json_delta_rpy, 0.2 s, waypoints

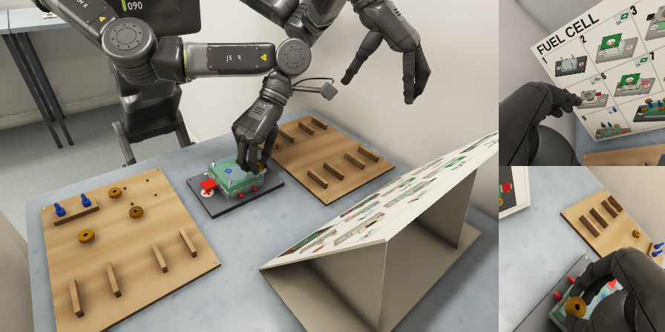R 518 36 62, 0 0 -100, 25 -97 0, 17, tips 17 30 124, 24 62 126, 6 62 124, -10 42 56, -22 42 51. L 619 225 234, 0 -1 -100, -94 -33 0, 96, tips 15 12 123, 21 -106 124, 4 -106 125, -13 -107 122, -28 -105 102. Base. Camera 889 -249 446, -63 45 -64, 56 83 3

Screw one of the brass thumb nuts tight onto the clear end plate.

{"right": {"position": {"x": -0.7, "y": 0.4, "z": -0.2}, "rotation": {"roll": 0.5, "pitch": 0.0, "yaw": 3.3}, "grip": 0.03, "thumb": {"thumb_x": -0.5, "thumb_y": 4.0, "thumb_z": -1.0}, "index": {"index_x": -0.5, "index_y": -1.5, "index_z": -0.5}, "middle": {"middle_x": 0.4, "middle_y": -1.0, "middle_z": -0.5}, "ring": {"ring_x": -0.1, "ring_y": 0.1, "ring_z": -0.1}, "little": {"little_x": 0.6, "little_y": -0.8, "little_z": 0.7}}, "left": {"position": {"x": -0.2, "y": 0.3, "z": 0.1}, "thumb": {"thumb_x": 0.1, "thumb_y": -0.3, "thumb_z": 0.1}, "index": {"index_x": -0.1, "index_y": 0.0, "index_z": 0.1}, "middle": {"middle_x": 0.0, "middle_y": 0.0, "middle_z": -0.1}, "ring": {"ring_x": 0.1, "ring_y": 0.9, "ring_z": -0.1}, "little": {"little_x": -0.2, "little_y": -0.4, "little_z": 0.0}}}
